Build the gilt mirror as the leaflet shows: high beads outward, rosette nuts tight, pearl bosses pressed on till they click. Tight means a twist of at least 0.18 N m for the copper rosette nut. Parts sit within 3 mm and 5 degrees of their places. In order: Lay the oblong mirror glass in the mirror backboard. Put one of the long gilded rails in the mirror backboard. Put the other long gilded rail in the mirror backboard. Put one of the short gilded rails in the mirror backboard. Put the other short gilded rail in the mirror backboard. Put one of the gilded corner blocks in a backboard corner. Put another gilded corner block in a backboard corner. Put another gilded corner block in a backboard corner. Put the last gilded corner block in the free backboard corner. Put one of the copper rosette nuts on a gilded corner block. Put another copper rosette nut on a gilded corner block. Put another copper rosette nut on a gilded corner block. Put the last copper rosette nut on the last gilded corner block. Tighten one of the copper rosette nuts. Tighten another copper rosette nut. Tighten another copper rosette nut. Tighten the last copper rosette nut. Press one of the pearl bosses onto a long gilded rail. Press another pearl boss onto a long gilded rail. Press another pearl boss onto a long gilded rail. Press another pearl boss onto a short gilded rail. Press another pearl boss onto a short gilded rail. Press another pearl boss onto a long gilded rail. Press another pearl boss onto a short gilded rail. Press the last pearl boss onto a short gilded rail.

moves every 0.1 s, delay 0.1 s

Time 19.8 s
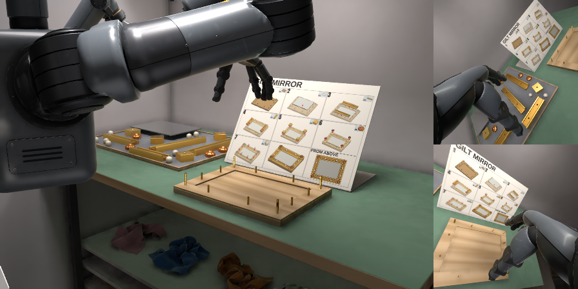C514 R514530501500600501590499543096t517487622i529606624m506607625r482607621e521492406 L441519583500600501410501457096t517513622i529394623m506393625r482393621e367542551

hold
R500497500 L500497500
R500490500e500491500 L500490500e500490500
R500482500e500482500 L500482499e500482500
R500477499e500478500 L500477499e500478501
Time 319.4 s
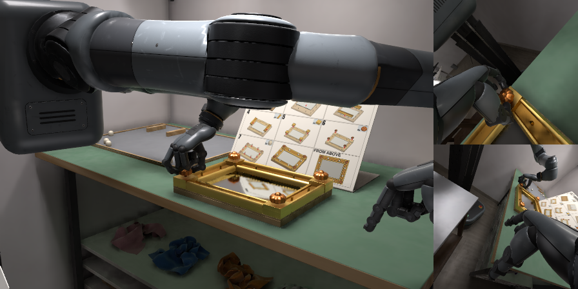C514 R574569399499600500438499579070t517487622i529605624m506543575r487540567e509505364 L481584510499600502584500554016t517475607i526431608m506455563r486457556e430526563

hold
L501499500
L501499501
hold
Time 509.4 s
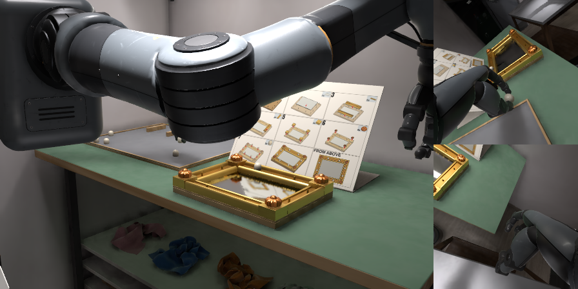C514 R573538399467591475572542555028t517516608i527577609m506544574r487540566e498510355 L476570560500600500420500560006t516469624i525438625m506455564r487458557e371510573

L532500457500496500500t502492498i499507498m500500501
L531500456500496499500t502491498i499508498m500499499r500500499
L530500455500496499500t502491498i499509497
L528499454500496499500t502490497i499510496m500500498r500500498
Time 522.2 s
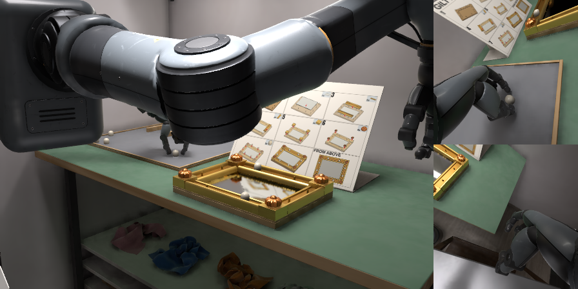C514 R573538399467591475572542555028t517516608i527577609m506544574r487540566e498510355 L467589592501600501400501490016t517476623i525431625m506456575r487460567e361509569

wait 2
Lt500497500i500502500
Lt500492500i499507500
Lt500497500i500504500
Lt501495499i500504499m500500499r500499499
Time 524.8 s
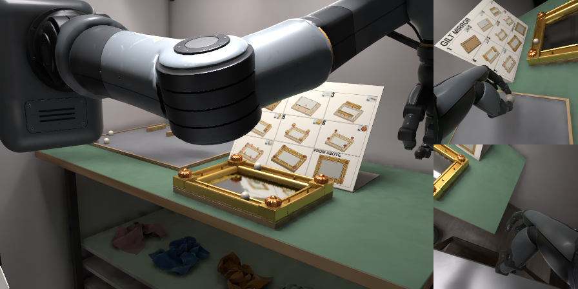C514 R573538399467591475572542555028t517516608i527577609m506544574r487540566e498510355 L485570581501600501400501501005t516468623i525439624m506455564r486457557e370511573

L543499471500507499500
L541499470500507499500
L541500469500507500500
L540500468501507500500
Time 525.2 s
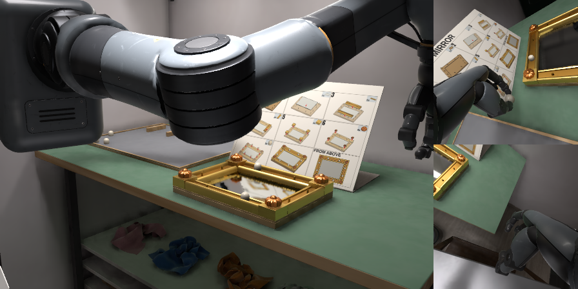C514 R573538399467591475572542555028t517516608i527577609m506544574r487540566e498510355 L504570568501600500401501512005t516468623i525439624m506455564r486457557e388522574

L539500467501506499500
L538499465500506499500
L537499464500507499500
L536500464500507499500
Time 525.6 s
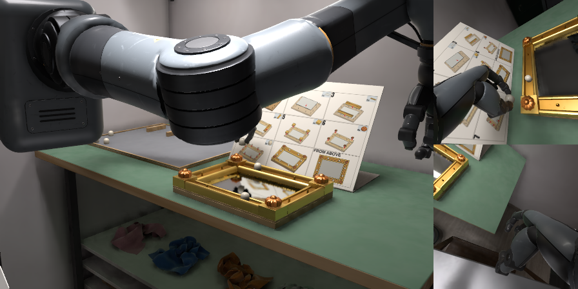C514 R573538399467591475572542555028t517516608i527577609m506544574r487540566e498510355 L521570553501600501402501522005t516468623i525439624m506455564r486457557e407528571

L535500463500506500500e539500485
L534499462500506500500
L533499461500506499500
L532501460500506499500
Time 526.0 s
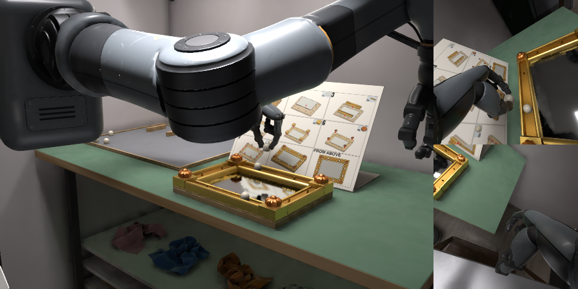C514 R573538399467591475572542555028t517516608i527577609m506544574r487540566e498510355 L537570537501600501405500532005t516468623i525439624m506455564r486457557e425529564

L530502460500507499500
L527507463500506499500
L522513468500504499500
L512519482500502499500
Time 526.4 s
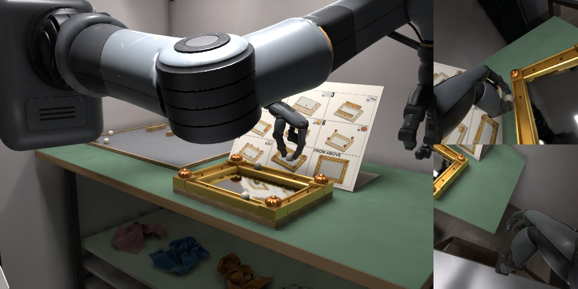C514 R573538399467591475572542555028t517516608i527577609m506544574r487540566e498510355 L550572520501600501408501540004t516468623i525439624m506455564r486457557e440529553

L503522495
L499514501
L499504501
hold
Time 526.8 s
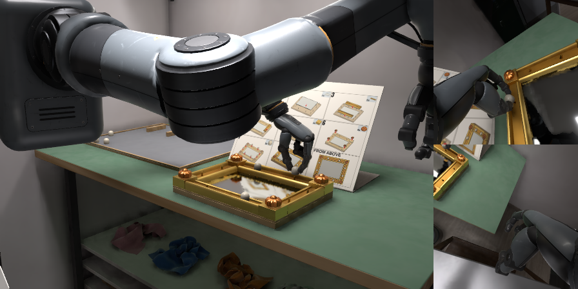C514 R573538399467591475572542555028t517516608i527577609m506544574r487540566e498510355 L552579517502600501409501541004t516468623i525439624m506455564r486457557e443531548

Lt503491498
hold
L499502501
L498505501
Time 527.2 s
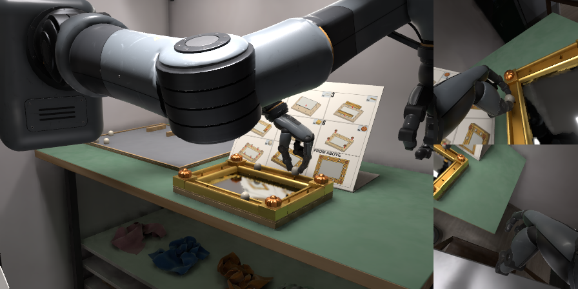C514 R573538399467591475572542555028t517516608i527577609m506544574r487540566e498510355 L552579517502600501409501541005t517468623i525439624m506455564r486457557e443531548

L499505500500501500500
L500503500
L500502500
L499503500
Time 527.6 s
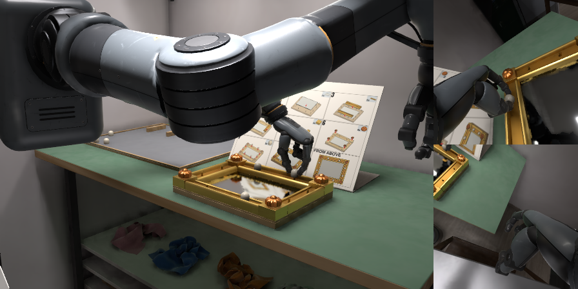C514 R573538399467591475572542555028t517516608i527577609m506544574r487540566e498510355 L552581517502600501409501542005t517468623i525439624m506455564r486457557e443532548

L499503500
L500503500
L500503500
L500503499
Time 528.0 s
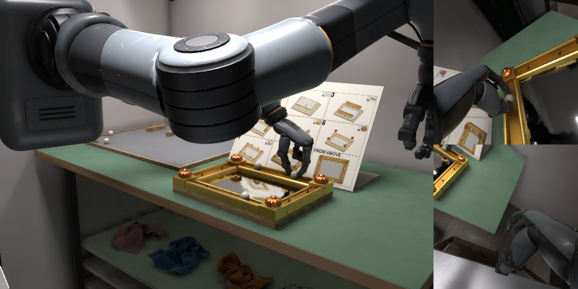C514 R573538399467591475572542555028t517516608i527577609m506544574r487540566e498510355 L552582517502600501409501542005t517468623i525439624m506455564r486457557e443532548

L500503500
L500503500
L500503500
L500500500
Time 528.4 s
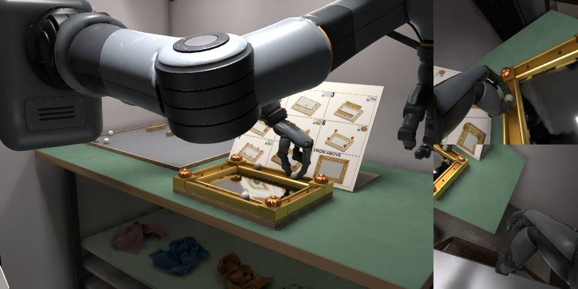C514 R573538399467591475572542555028t517516608i527577609m506544574r487540566e498510355 L552583517502600501409502542005t517468623i525439624m506455564r486457557e443533547

hold
hold
hold
hold
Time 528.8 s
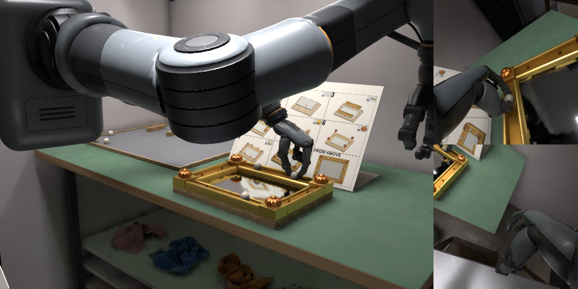C514 R573538399467591475572542555028t517516608i527577609m506544574r487540566e498510355 L552583517502600501409501542005t517468623i525439624m506455564r486457557e443533548

hold
L500502501
L499503501t503484495i499515495m500500501
L499504500t504476491i498523490
L500505500
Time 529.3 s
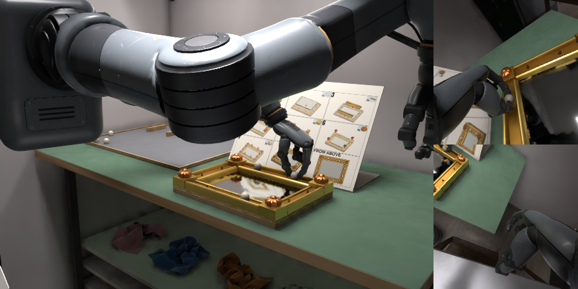C514 R573538399467591475572542555028t517516608i527577609m506544574r487540566e498510355 L552583517502600501409502542004t517468623i525439624m506455564r486457557e443533548

L500506501t505476491i498523490m500500499
L500507501
Lt506477491i498522490
Lt506478492i498521491
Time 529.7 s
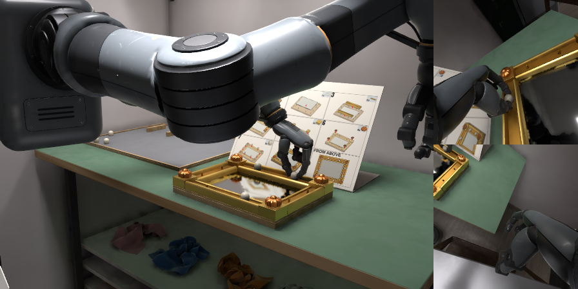C514 R572538399467591475572542555028t517516608i527577609m506544574r487540566e498510355 L552583517502600501409502542003t515467623i525440624m506455564r486457557e443533547

hold
Lt506479493i498520492
Li498519492
Lt506480493
Lt505485495i499514495
L500504501t502495499i500505499
L500503501t500501500i500499500
Lt500501500i500499500
L500500501t500501500i500498500
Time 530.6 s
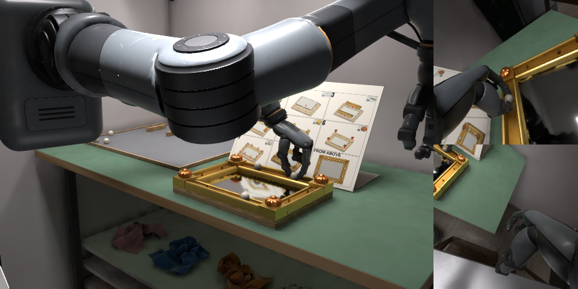C514 R573538399467591475572542555028t517516608i527577609m506544574r487540566e498510355 L552583517502600501409502542006t515469623i525438625m506455563r486457557e443533547

L500489501t500502500i500498500
L499475502500499500500t500506500i500495500m500500502r500501502
L490470508500496501500t501506500m500500506r500501505
L479472516499491501500r500501505
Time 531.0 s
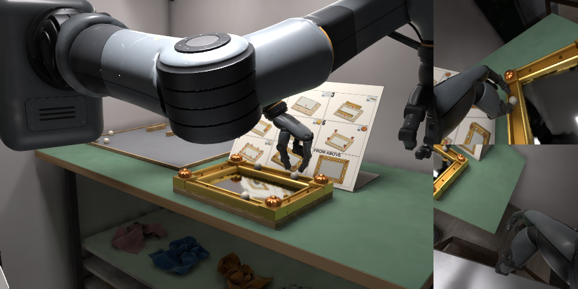C514 R573538399466591475572542555028t517516608i527577609m506544574r487540566e498510355 L551577517502600501409501541012t515473623i525434625m506456565r487458558e443531549

L469482525498487501500t501502500m500500506r500501506
L462493533497484502500m500500505r500501505
L459499536497482502500m500501505r500501504
L459500536497481502500
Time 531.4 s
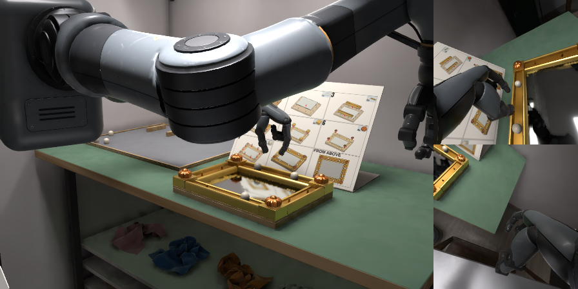C514 R573538399466591475572542555028t517516608i527577609m506544574r487540566e498510355 L537570529500600497402501521016t516476623i525432625m506456572r487460565e430532559

L459500537497481502500e455501518
L460501538497480502500
L462501539497480502500
L463501541496480501500
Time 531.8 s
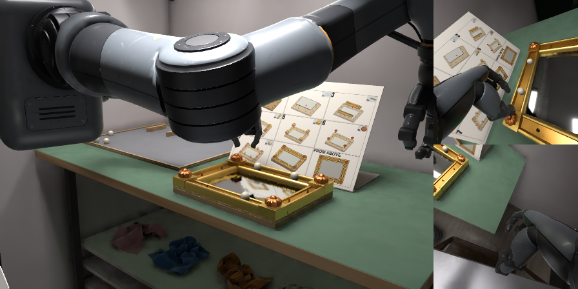C514 R573538399466591475572542555028t517516608i527577609m506544574r487540566e498510355 L519570545500600493400499491015t516476623i525432625m506457575r487460566e409534567

L464501542496479501500
L465501542497479501500
L467500544497479500500
L469500545496479500500e466489502
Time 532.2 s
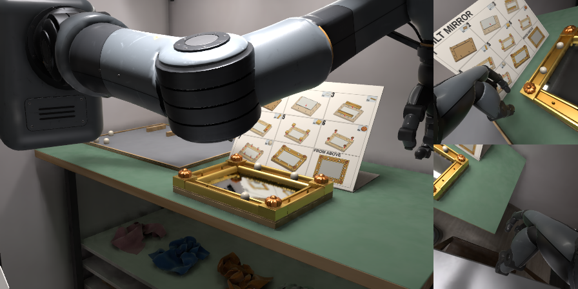C514 R573538399466591475572542555028t517516608i527577609m506544574r487540566e498510355 L503570564503599488408498460015t516476623i525432625m506457575r487460566e391533570

L470501546496479500500e471489501
L472501547497478499500e474491499
L474501547497478499500e479492499
L476501548497479499500
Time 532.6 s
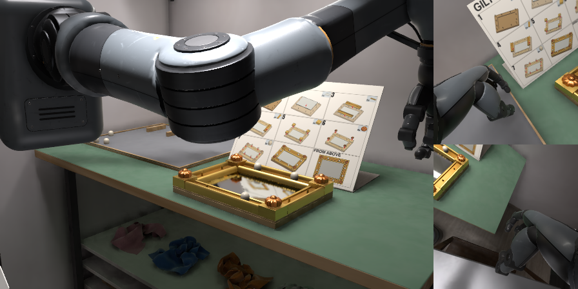C514 R573538399466591475572542555028t517516608i527577609m506544574r487540566e498510355 L490570584510598484426496432015t516476623i525432625m506457575r487460566e377528570

L478501550498479498500
L480500550498479498500
L482501550498479498500
L483501550498479498500
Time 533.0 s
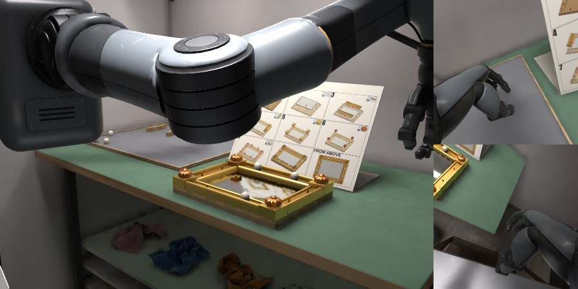C514 R573538399467591475572542555028t517516608i527577609m506544574r487540566e498510355 L481570606519597484452495413015t516476623i525432625m506457575r487460566e372527569

L485501551498480498500
L488501552499480498500e512500503
L490502551499480498500
L491504551500481497500
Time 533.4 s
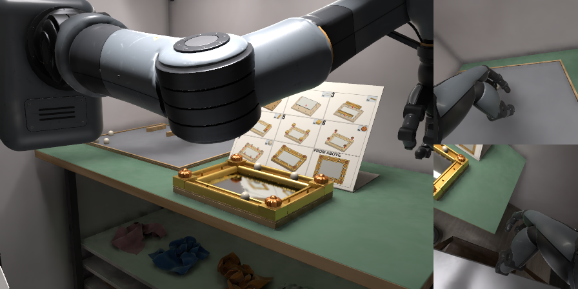C514 R573538399467591475572542555028t517516608i527577609m506544574r487540566e498510355 L475570630527596488481493402015t516476623i525432625m506457575r487460566e374527570

L492510549500482497500
L494517543500484498500
L497522529500490499500
L500523515501495499500
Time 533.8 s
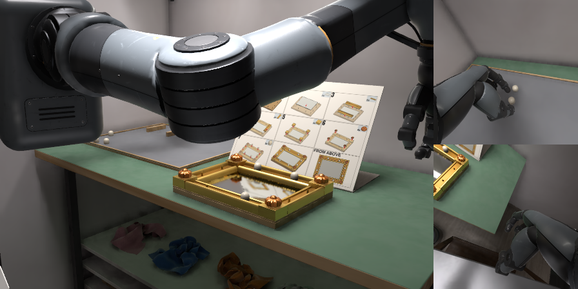C514 R573538399467591475572542555028t517516608i527577609m506544574r487540566e498510355 L472575650533594494506492401015t516476623i525432625m506457575r487460566e385530571

L501514505
hold
hold
hold
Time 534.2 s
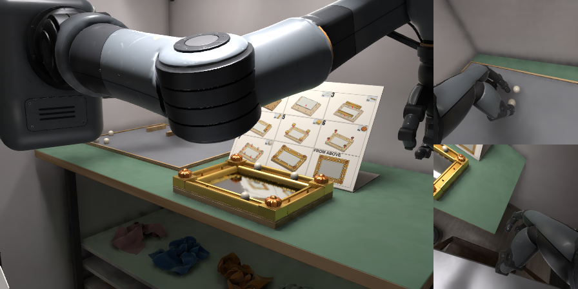C514 R573538399467591475572542555028t517516608i527577609m506544574r487540566e498510355 L472580653534594496508492401015t516476623i525432625m506457575r487460566e388532570

hold
hold
L500504501
L501508501
L501512501
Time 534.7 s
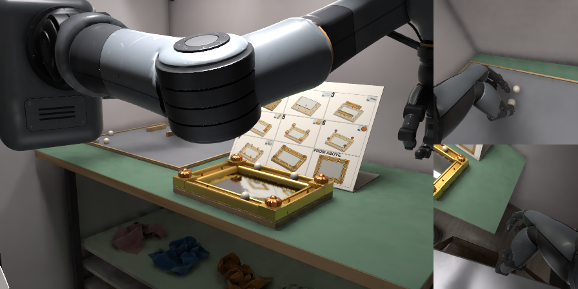C514 R573538399467591475572542555028t517516608i527577609m506544574r487540566e498510355 L472581653534594496508493401015t516476623i525432625m506457575r487460566e389533570

L500514500
L500513500
L500510500
L500507500
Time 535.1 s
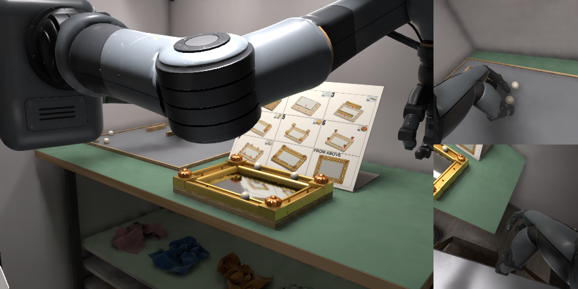C514 R573538399467591475572542555028t517516608i527577609m506544574r487540566e498510355 L473587653534594496508493401015t516476623i525432625m506457575r487460566e390535569

hold
L500502500
hold
hold
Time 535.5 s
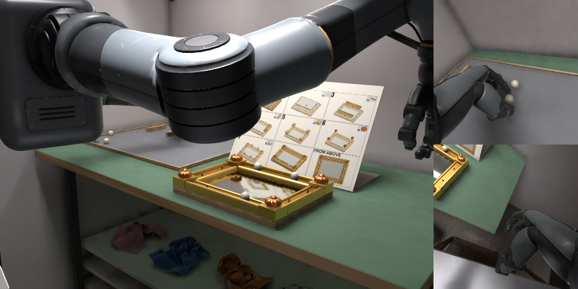C514 R573538399467591475572542555028t517516608i527577609m506544574r487540566e498510355 L472589653534594496508493401015t516476623i525432625m506457575r487460566e391536568

hold
Lt501495500i500505500
Lt500489500i499510500
Lt501497500i500503499
Lt500501500i500501500
Lt501498499i500504499
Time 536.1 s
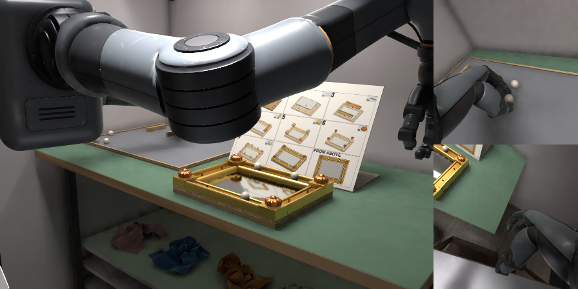C514 R573538399467591475572542555028t517516608i527577609m506544574r487540566e498510355 L473589653534594496508493401007t516470624i525438625m506457575r487460566e391536568

Lt500493498i499508498m500500498r500500498
Lt501490498i499511497m500500497r500500497
Lm500500497r500500497
Lm500500497r500500497
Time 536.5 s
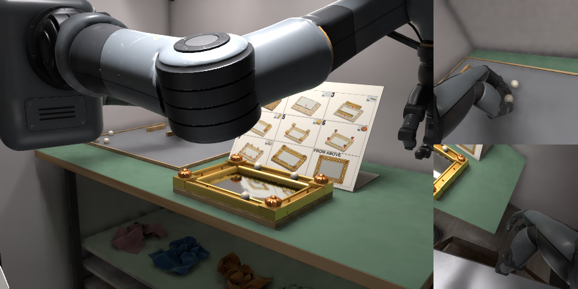C514 R573538399467591475572542555028t517516608i527577609m506544574r487540566e498510355 L473589653534594496508493401006t516470623i525440624m506457573r487460565e391536568

Lt502490498m500500497r500500497
Lm500500497r500500497
Lm500500497r500500497
L500493500
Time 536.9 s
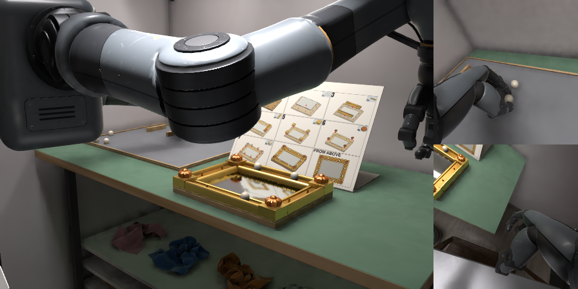C514 R573538399467591475572542555028t517516608i527577609m506544574r487540566e498510355 L473588653534594496508493401005t516470623i525440625m506457569r487460561e391536568

L500481500m500500497r500499498
L501469495e490487506
L502460487500501501500
L505463474500502501500m500499498r500499499
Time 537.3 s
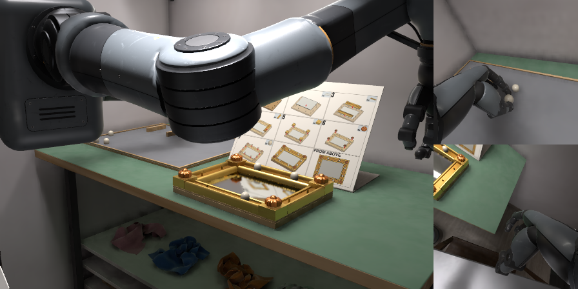C514 R573538399467591475572542555028t517516608i527577609m506544574r487540566e498510355 L473581652534594496508493401005t516470623i525440625m506456566r487459558e388533570

L509475460500503500500
L512487452499505500500
L513495449499505500500
L514499448500505500500e490504496
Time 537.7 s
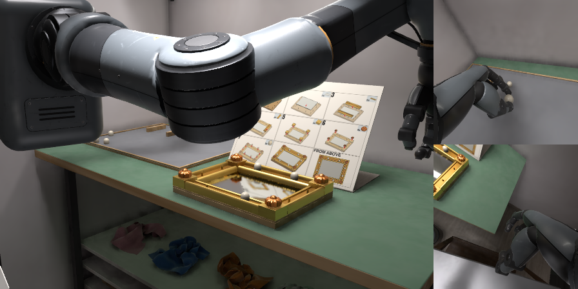C514 R573538399467591475572542555028t517516608i527577609m506544574r487540566e498510355 L476569636533594495504493400006t516470623i525440625m506456564r487458557e381530570

L515500447499505500500e494504497
L516500448499505500500e500506497
L518500448499505500500e504509497
L519500449500505500500e508510497
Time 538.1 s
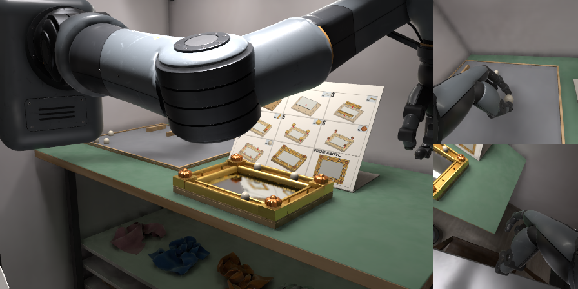C514 R573538399467591475572542555028t517516608i527577609m506544574r487540566e498510355 L483569613533594492497493400006t516470623i525440625m506455564r487458557e378533568

L519500449500505500500e512510497
L520500449499505500500e516511497
L521500450499505500500e520511496
L522499451500505500500e523511496
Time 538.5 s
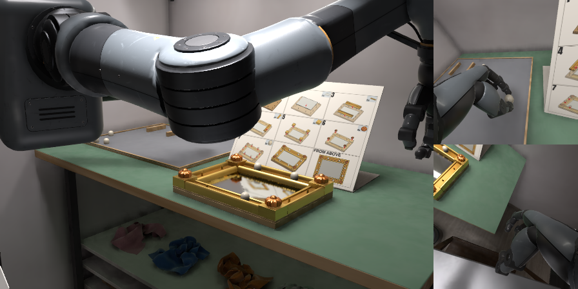C514 R573538399467591475572542555028t517516608i527577609m506544574r487540566e498510355 L491569590532594490489493401006t516470623i525440625m506455564r487458557e382537567

L523499452500505500500e526511495
L524500452499505500500e529512493
L525500452499505500500e532510492
L526500452500505500500e534509491
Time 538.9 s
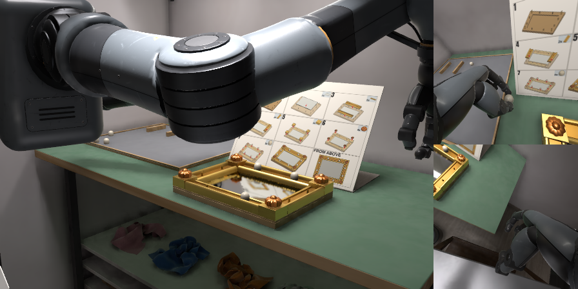C514 R573538399467591475572542555028t517516608i527577609m506544574r487540566e498510355 L501569568532594487482493402006t516470623i525440625m506455564r487458557e394543564

L527499453500505500500t503491498r500499499e536508488
L528500454499505500500e537506486
L528500454499505500500e537504485
L529500455500505500500e538503483
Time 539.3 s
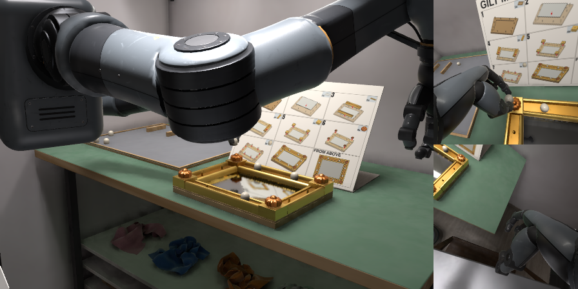C514 R573538399467591475572542555028t517516608i527577609m506544574r487540566e498510355 L513569547530594485475493403006t516470623i525440625m506455564r486457556e409546559

L530499455500504500500e538501481
L531499456500504500500e538498479
L532500456500505500500e536496477
L532500457499505499500e535494475
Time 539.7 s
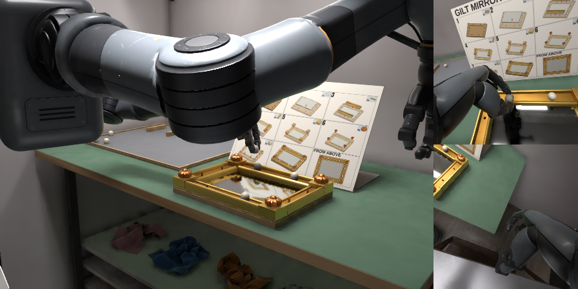C514 R573538399467591475572542555028t517516608i527577609m506544574r487540566e498510355 L527569527529594483469493405006t517470623i525440625m506455564r486457556e427546551

L532500457499505499500e534493473
L533500458500505500500e534490471
L534500458500504500500e533487469
L533505461499504499500
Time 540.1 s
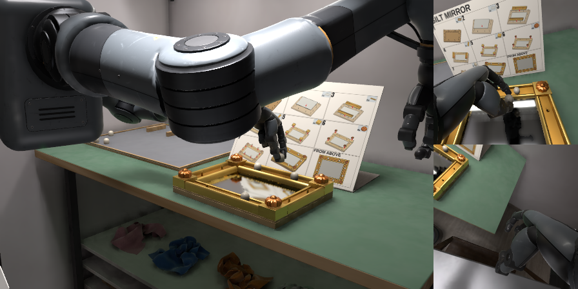C514 R573538399467591475572542555028t517516608i527577609m506544574r487540566e498510355 L544570505527594481461493408006t517470623i525440625m506455564r486457556e446541535

L529513466499504499500
L520519477
L508524490500501499500
L501520499
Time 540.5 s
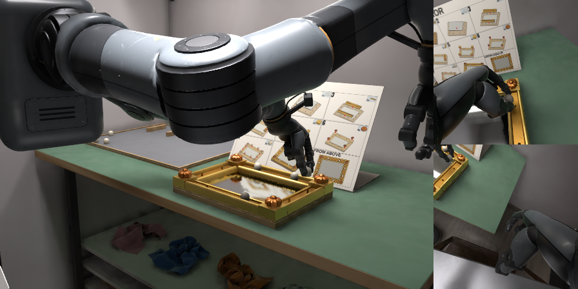C514 R573538399467591475572542555028t517516608i527577609m506544574r487540566e498510355 L554575493526594479457492410006t517470623i525440625m506455564r486457556e452539525

L499510502
hold
hold
hold
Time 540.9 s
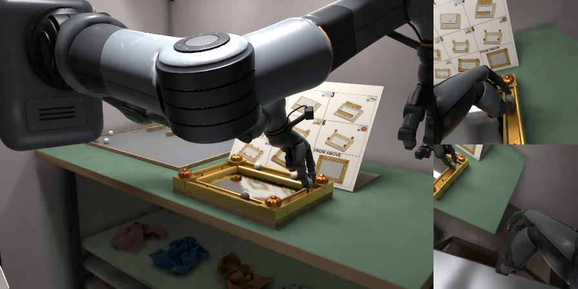C514 R573538399467591475572542555028t517516608i527577609m506544574r487540566e498510355 L554580493527594479457493410006t517470623i525440625m506455564r486457556e451541524

L500501500
L499502499
L499503499
L499503500
